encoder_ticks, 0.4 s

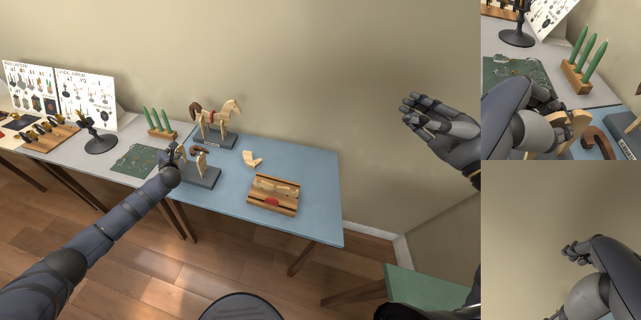R joints -11 31 52 140 72 -53 89, 422 -375 492, 68 71 15, 73 -68 -9, 96, tips 15 -12 123, 21 106 124, 4 106 125, -13 107 122, -28 104 102. L joints 34 29 -50 85 -19 -59 141, 697 215 133, 76 -34 -55, -43 -90 -5, 4, tips 16 -39 125, 21 -58 125, 3 -57 126, -12 -59 122, -28 -70 110. Torso joints 761. Base. Camera 129 -7 691, 67 -6 -74, -8 -100 0
1923,2398,2640,3637,2865,1448,3063,96,15,-12,123,21,106,124,4,106,125,-13,107,122,-28,104,102,2431,2379,1482,3014,1835,1379,3657,4,16,-39,125,21,-58,125,3,-57,126,-12,-59,122,-28,-70,110,761,0,0,2048

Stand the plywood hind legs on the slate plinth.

1928,2407,2613,3629,2841,1449,3060,94,15,-6,124,21,100,125,4,99,125,-13,100,122,-28,99,105,2430,2376,1481,3007,1834,1382,3658,0,14,-41,124,21,-53,124,4,-54,125,-12,-59,122,-28,-71,110,761,0,0,2048
